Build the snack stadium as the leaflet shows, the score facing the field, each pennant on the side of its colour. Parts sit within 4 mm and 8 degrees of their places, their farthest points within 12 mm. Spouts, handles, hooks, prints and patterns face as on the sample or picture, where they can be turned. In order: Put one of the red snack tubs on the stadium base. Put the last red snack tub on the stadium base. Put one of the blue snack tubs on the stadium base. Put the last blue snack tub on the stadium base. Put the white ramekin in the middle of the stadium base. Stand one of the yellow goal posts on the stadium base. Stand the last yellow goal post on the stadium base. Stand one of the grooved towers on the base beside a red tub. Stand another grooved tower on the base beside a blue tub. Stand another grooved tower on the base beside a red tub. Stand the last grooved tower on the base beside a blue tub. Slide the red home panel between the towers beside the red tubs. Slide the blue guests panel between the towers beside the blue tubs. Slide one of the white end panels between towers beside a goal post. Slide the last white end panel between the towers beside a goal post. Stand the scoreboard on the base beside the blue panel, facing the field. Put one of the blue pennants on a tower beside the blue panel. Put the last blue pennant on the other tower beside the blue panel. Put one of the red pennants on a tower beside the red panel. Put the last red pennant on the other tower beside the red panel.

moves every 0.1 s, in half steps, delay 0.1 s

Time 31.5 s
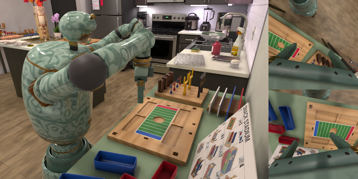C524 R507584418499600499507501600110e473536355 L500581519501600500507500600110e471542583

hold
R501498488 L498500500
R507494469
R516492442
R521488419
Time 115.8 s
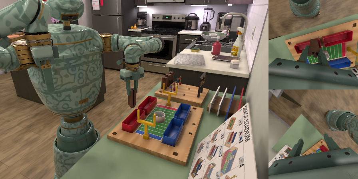C524 R433558381500600499445501583071e366530369 L496599455500600501579499561030e529550517

L441500394498454501500e453486393
L445508401498458500500e449492404
L450518414498464500500e451504421
L465536438498474501500
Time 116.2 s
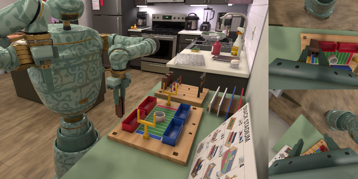C524 R433558381500600499445501583071e366530369 L482600432500600501555499584030e519546493

L482550463498484501500
L493552484
L499544496
L500524498498498501500
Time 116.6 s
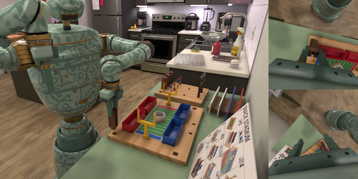C524 R433558381500600500445501583071e366530369 L477610423500600501544499590030e513552485

L500508500
hold
hold
L504502501500500498500
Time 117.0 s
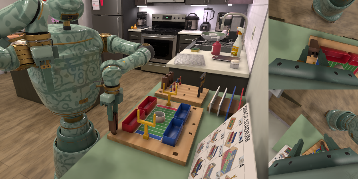C524 R433558381500600500445501583071e366530369 L477613423499600500543500590030e513554485

L505508503501500496500
L503510503
L500508502
L500508500
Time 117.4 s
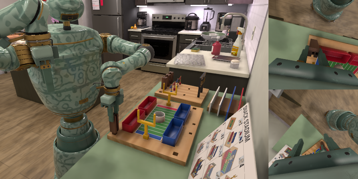C524 R433558381500600500445500583071e366530369 L478615423501600501543499590030e513555485

L500508500
L500510502
L498514501
L500518502
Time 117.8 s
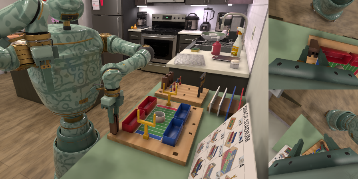C524 R433558381500600500445501583071e366530369 L478617423501600500543499590030e513556485

L500522500
L500524500
L500522500
L500520502
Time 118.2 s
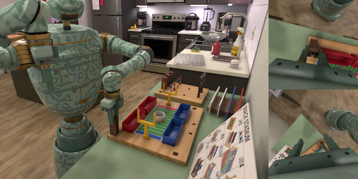C524 R433558381500600499445501583071e366530369 L478619423501600500543499590030e513558485

L500520502500500500500
L500520500
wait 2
L500524500
L500528500
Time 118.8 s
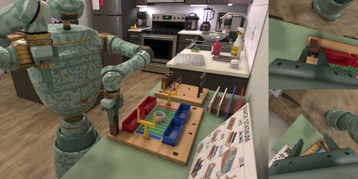C524 R433558382500600499445501583071e366530369 L478619423502600500543499590031e513558485

L500530500
hold
hold
R514500509 L498522500
R529498525 L498514500
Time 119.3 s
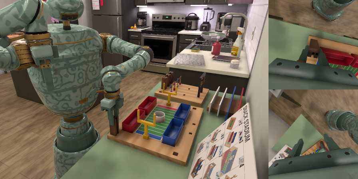C524 R433558382500600499445501583071e366530369 L478619423502600500543499590031e513558485

R547496546 L498506500
R558494561 L500502500500500502514
R567494573 L500500500
R574492579 L500496500
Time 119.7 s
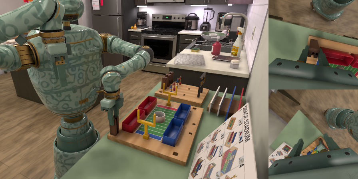C524 R442558391500600499445501583071e378529370 L478619423502600500543499590041e513558485

R575492581 L498478501
R575492583 L498458501
R575492583 L499442504
R564494568 L499438506e503464503
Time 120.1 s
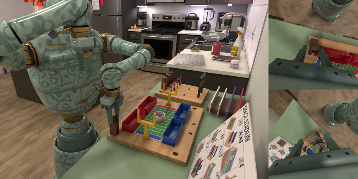C524 R458556408500600499445501583071e399527375 L478615423501600500543500590045e513555485

R533498536 L499460504
R508500510
hold
hold
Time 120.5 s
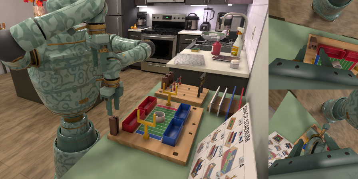C524 R467555417500600499445501583071e409525380 L478606424501600500543500590045e514549486

hold
hold
L500500502
hold
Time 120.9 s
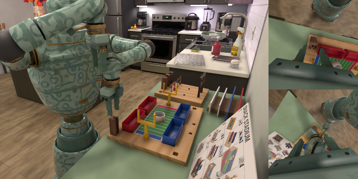C524 R467555417500600499445501583071e409526380 L478606424501600500543500590045e514549486

hold
L500500502
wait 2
L511492515
L523482532
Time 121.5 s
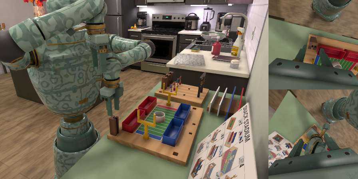C524 R467555417500600499445501583071e409526380 L478606424501600500543500590045e514549486

L539470552
L552460568
L560454578502500500500
L562452584e540474594
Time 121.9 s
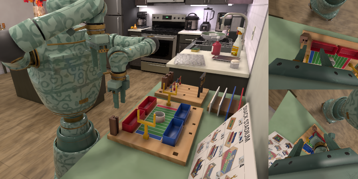C524 R467555417500600499445501583071e409526380 L486600434501600499543500590045e521545497

L564452587e534480598
L566452585
L566452585
L566450585502500500500
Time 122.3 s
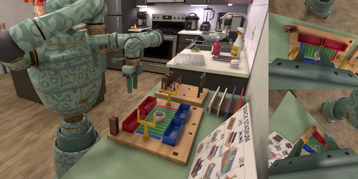C524 R467555417500600499445501583071e409526380 L500590453501600499543500590045e529540518

L566450587
L566450585502500500500
L561454580
L555462572
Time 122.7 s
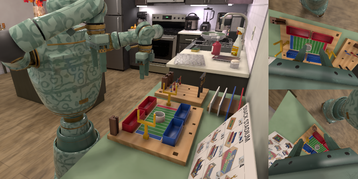C524 R467555417500600499445501583071e409526380 L514580471500600500543500590045e530535540

L538486550e493508548
L520508527e496518524
L508512510
hold
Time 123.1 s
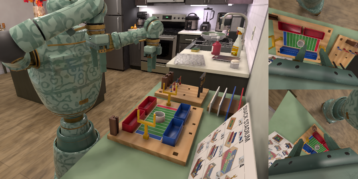C524 R467555417500600499445501583071e409526380 L522577482500600500543500590045e528537552

hold
hold
R511494513
R524490528
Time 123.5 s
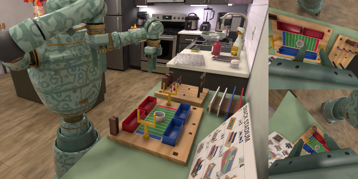C524 R467555417500600499445501583071e409526380 L523577483500600500543499590045e528537552

R538486542
R542486547500500500500
R533500536
R516516518
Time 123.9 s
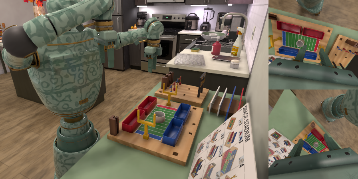C524 R474553425500600499445501583071e417523387 L523577483500600501543499590045e528537552

R505516505
hold
hold
hold
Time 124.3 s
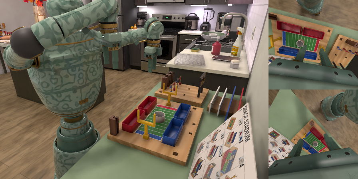C524 R476555427500600499445501583071e420525388 L523577482500600501543499590045e528537552

B500503503
B502510513
B503521527
B504533541
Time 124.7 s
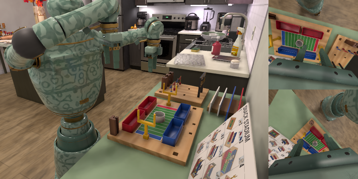C524 R478555429501600500444501583071e423525390 L524577485501600501542499591045e529537555

B505543553
B506550563
B506554568
R498498501 B506557572
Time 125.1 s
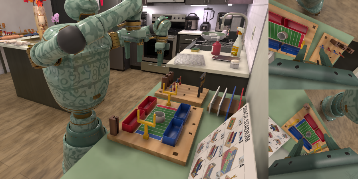C524 R502556455500600500432501573071e453525407 L539577517500600501527499596045e532537587

B506558573
B506555570
B506552565
B505545556
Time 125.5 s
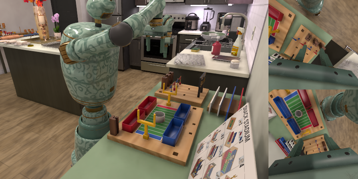C524 R528555496500600499417501556071e490525438 L550577565500600500506500600045e529537631

B504536546
B503525532
B502514518
hold
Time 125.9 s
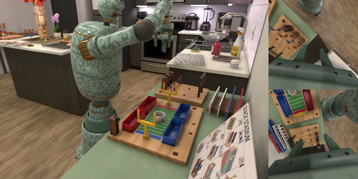C524 R539555526500600499410501544071e510525463 L552577597500600500492500600045e521537660

hold
hold
hold
hold
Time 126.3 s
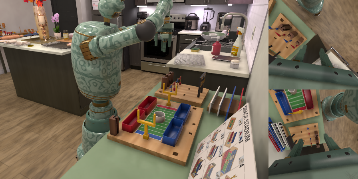C524 R540555527501600500410501543071e512525465 L551577598500600501491499600045e520537661

R502514509500502500477
R507532516
R512556527500504500500
R516572539500506500500
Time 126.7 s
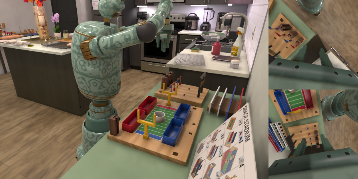C524 R541559529501600500410501544048e513527466 L551577599500600501491499600045e520537661

R518584545500508500500
R520592548500508500500
R522594548500506500500
R521596550502506500500
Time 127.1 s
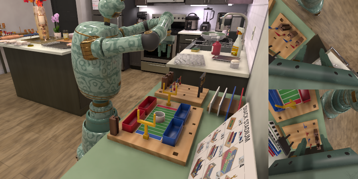C524 R545577539500600499413500549048e518539474 L551577599500600501491499600045e520537661

R520594548502508499500
R517590541500508498500
R514582530
R508572516500502500500
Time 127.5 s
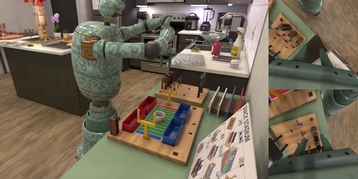C524 R549597549500600500415500553048e520552483 L551577599500600501491499600045e520537661

R503556507
R500538500
R500518500
hold
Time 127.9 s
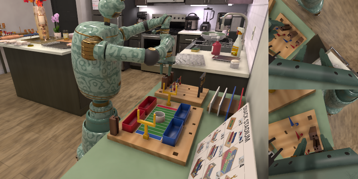C524 R550610551500600500416500554048e520560485 L551577599500600501491499600045e520537661

hold
hold
R498510501500502500500
R498524501
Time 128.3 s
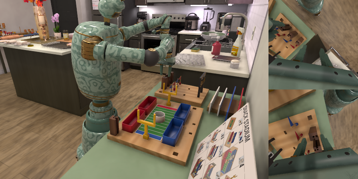C524 R550611551500600500416500554048e519561485 L551577599500600501491499600045e520537661

R498532501500502500500
R498534501
R498528500
R500520500500500498460
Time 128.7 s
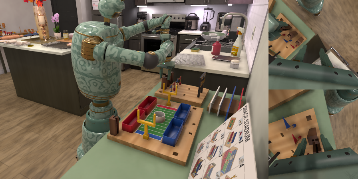C524 R550618551499600500417500555048e519565486 L551577599500600501491499600045e520537661

R500508500500500498460
R498502500500500500460
R498498500500500500490
R500496500500500500490
R500482500500500500490
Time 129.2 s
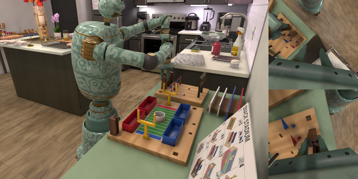C524 R550619552500600500416500555031e518567486 L551577599500600501491499600045e520537661

R500464500
R498444500
R498428500
R498410500e506450501
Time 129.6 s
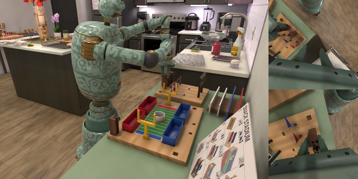C524 R550612551500600500417500555031e519562485 L551577599500600501491499600045e520537661

R498394500
R498392491
R497394479
R495410450500498500500
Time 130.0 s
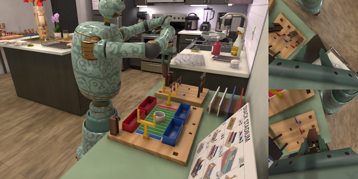C524 R550591551500600500417500555031e520549485 L551577599500600501491499600045e520537661

R493430422
R493460400500498500500
R494484386
R493498379500498502500
